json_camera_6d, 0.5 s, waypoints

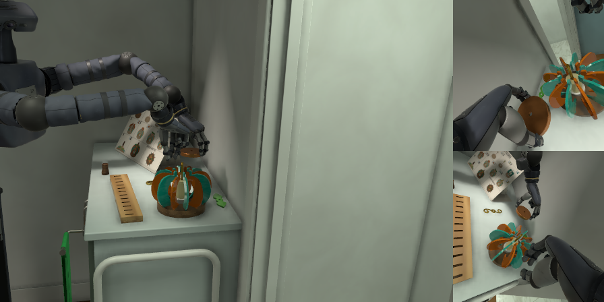R -175 14 1368, -5 96 28, 44 -24 87, 12, tips 15 33 124, 24 61 126, 6 60 125, -10 41 66, -21 39 60. L -133 -4 1648, -5 96 29, -88 -17 43, 81, tips 15 0 125, 24 -96 126, 6 -96 126, -10 -42 56, -22 -42 51. Base. Camera 1592, 5 -96 -28
{"right": {"position": [-0.175, 0.014, 1.368], "rotation": [-0.896, -0.166, 0.413, 0.442, -0.236, 0.865], "gripper": 0.012, "thumb": [0.015, 0.033, 0.124], "index": [0.024, 0.061, 0.126], "middle": [0.006, 0.060, 0.125], "ring": [-0.010, 0.041, 0.066], "little": [-0.021, 0.039, 0.060]}, "left": {"position": [-0.133, -0.004, 1.648], "rotation": [-0.463, 0.232, -0.855, -0.885, -0.174, 0.432], "gripper": 0.081, "thumb": [0.015, 0.000, 0.125], "index": [0.024, -0.096, 0.126], "middle": [0.006, -0.096, 0.126], "ring": [-0.010, -0.042, 0.056], "little": [-0.022, -0.042, 0.051]}, "base": [0.000, 0.000, 0.000]}

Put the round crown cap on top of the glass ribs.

{"right": {"position": [-0.176, 0.013, 1.369], "rotation": [-0.896, -0.165, 0.413, 0.442, -0.236, 0.865], "gripper": 0.013, "thumb": [0.015, 0.033, 0.124], "index": [0.024, 0.061, 0.126], "middle": [0.006, 0.060, 0.125], "ring": [-0.010, 0.041, 0.065], "little": [-0.021, 0.039, 0.060]}, "left": {"position": [-0.147, -0.013, 1.516], "rotation": [-0.463, 0.231, -0.856, -0.885, -0.173, 0.432], "gripper": 0.066, "thumb": [0.016, -0.013, 0.126], "index": [0.023, -0.088, 0.127], "middle": [0.006, -0.091, 0.126], "ring": [-0.011, -0.043, 0.056], "little": [-0.021, -0.041, 0.051]}, "base": [0.000, 0.000, 0.000]}
